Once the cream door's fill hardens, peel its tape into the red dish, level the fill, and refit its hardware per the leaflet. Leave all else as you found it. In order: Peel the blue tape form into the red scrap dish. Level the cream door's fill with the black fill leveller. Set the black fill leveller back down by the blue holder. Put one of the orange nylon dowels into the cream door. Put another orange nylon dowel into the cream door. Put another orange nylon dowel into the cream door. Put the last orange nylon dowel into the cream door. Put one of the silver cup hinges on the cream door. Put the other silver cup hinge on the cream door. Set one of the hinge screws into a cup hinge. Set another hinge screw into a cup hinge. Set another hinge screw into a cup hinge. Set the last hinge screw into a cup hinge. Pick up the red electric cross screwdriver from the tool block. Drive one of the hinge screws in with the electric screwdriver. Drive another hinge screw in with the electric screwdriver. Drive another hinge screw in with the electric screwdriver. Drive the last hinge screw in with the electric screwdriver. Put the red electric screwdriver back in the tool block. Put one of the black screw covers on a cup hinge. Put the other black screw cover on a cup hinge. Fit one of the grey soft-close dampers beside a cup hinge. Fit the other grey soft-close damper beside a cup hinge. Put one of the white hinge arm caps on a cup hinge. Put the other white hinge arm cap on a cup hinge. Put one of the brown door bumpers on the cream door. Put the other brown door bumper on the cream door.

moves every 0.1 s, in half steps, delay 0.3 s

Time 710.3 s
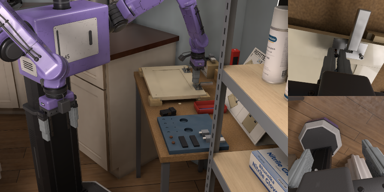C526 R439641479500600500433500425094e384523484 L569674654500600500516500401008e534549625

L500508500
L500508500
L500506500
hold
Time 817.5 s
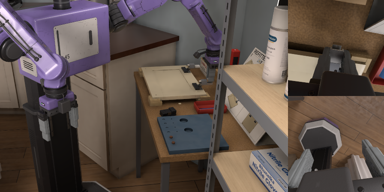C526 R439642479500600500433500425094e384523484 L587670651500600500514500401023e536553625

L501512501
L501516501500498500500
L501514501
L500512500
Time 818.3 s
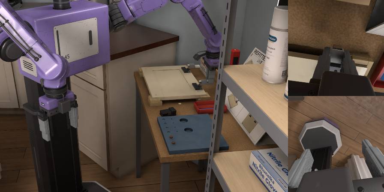C526 R439641479500600500433500425094e384523484 L587672651500600500515500401023e536555626

hold
L501502499
L500502500
L500506500
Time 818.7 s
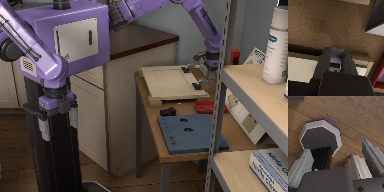C526 R439642479500600500433500425094e384523484 L587673650500600500515500401023e537555626

L500510500
L500514500
L500518500
hold
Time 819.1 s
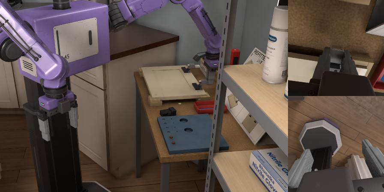C526 R439641479500600500433500425094e384523484 L587673650500600500515500401023e537556626

hold
hold
hold
L500508500
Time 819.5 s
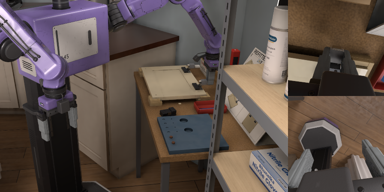C526 R438642479500600500433500425094e384523484 L587674651500600500515500401023e537556626

L500500500e500498494
L500498500
L500498500499500501510
hold
hold
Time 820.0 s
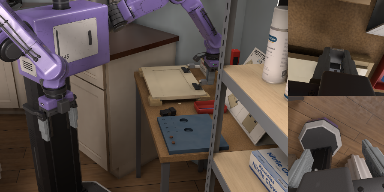C526 R439642479500600500433500425094e384523484 L587674651500600500515500401023e537556625

hold
hold
L500500500
L500498500
L500488500
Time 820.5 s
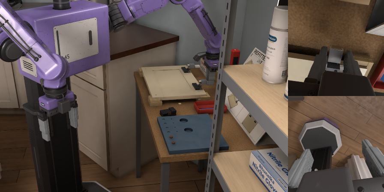C526 R439641479500600500433500425094e384523484 L587673651499600500515500401033e537556625

L500476500
L500460500
L499448499
L499446499
L499450499
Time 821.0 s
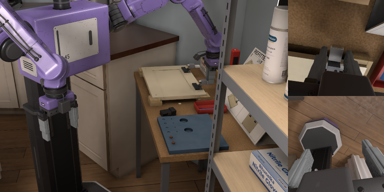C526 R439641479500600500433500425094e384523484 L587671651499600500515500401033e536554625

L500466500
L500480500500500500500
hold
hold
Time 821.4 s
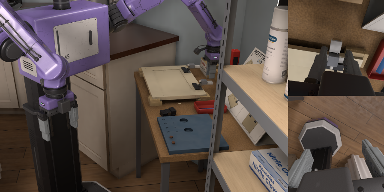C526 R439641479500600500433500425094e384523484 L586663650500600500515500401033e534549624

hold
L500500500 B499500500
B490500500
B475500500
B460500499
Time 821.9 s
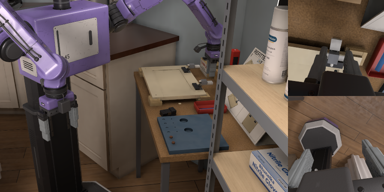C526 R439641479500600500433500425094e384523484 L587662650500600500515500401033e533548624

B451500497
B451500497
B459500498
L504502496 B476500498
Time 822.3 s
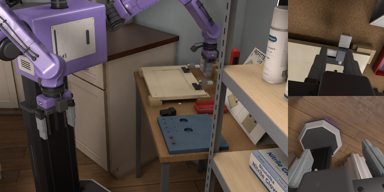C526 R432642486500600501434500425094e374523493 L579662658499600500516500401033e523548633

hold
hold
hold
hold
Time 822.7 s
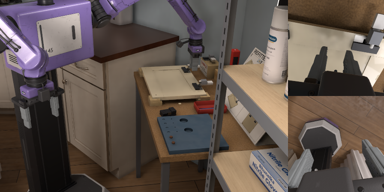C526 R418641496501600500433500426094e364523501 L567661667500600499515499401033e514548640

hold
hold
hold
hold
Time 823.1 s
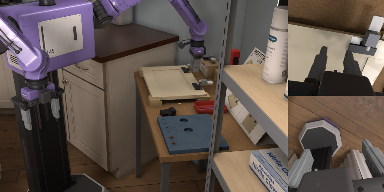C526 R420642495500600500433500426094e365523500 L568662666500600500515500401033e515548640

hold
hold
hold
L491500475
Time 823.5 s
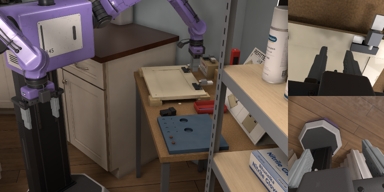C526 R420642495500600500433500425094e365523500 L568662667500600500515500401033e515548640

L484502445
L476504408
L467504383500500500497
L460504367
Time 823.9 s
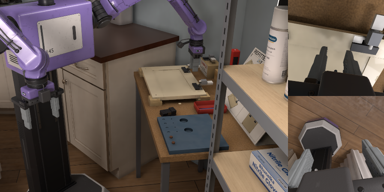C526 R420641495500600500433500425094e365523500 L567662666500600500515500401033e514547639

L457504359
L457506359
L458506357
L457506356
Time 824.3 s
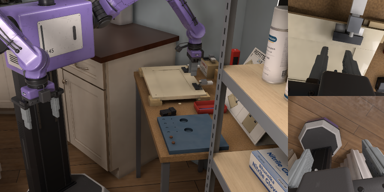C526 R420641495500600500433500425094e365523500 L563663648500600500515500401030e512543628

L457504356
L457504356
L457506356500500500497e460500410
L457506356500500500497e457504410
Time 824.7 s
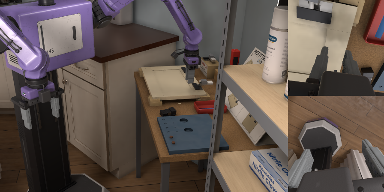C526 R420641495500600500433500425094e365523500 L556664627500600500515500401030e507541615

L457506356e453508411
L457506356e452510418
L456506357e452516421
L457506356e449518424
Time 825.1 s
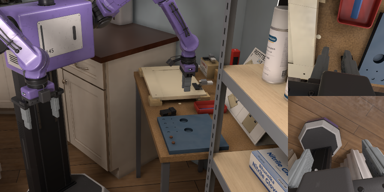C526 R420641495500600500433500425094e365523500 L550664605500600500515500401027e501541601

L457506356e447520428
L457506356e447526431
L457506356500500500497e455526441
L457506356499500501497e467526456
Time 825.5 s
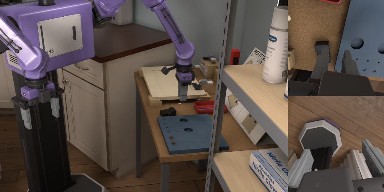C526 R420641495500600500433500425094e365523500 L544665583500600500515500401027e493543589

L456508357e483526469
L459514360e496532476
L461522369499500499500e506538480
L470534394e514544483
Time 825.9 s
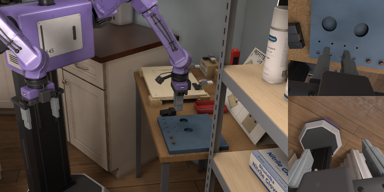C526 R420642495500600500433500425094e365523500 L537666561500600501515501401024e487548581

L479542425e520544489
L487534459
L496522482
hold
